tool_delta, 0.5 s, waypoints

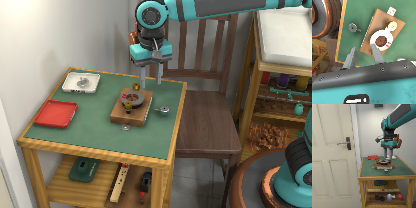R 3 582 871, 0 100 0, -91 0 -40, 40. Camera 1523, 2 61 79, 100 -3 0

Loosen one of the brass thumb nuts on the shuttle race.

R457524512500500601500
